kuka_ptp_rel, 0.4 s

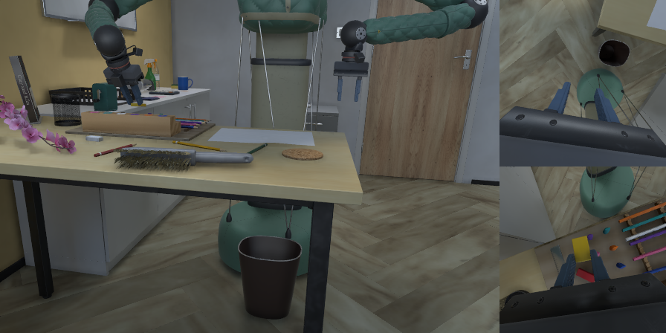R joints 31 57 -55 98 79 -96 -137, 577 -408 821, -46 10 -89, 16 99 3, 28. L joints 8 64 -53 135 41 -82 63, 383 290 842, 0 0 -100, 0 -100 0, 46. Torso joints 857. Base. Camera 1739 190 958, -95 -17 -27, -18 98 2

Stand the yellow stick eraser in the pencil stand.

R: PTP_REL {A1 -2.58, A2 3.32, A3 2.64, A4 11.58, A5 -12.15, A6 14.21, A7 6.04}
R: GRIP(0.6)
L: PTP_REL {A1 0.06, A2 -0.06, A3 0.01, A4 -0.09, A5 0.08, A6 -0.04, A7 -0.06}
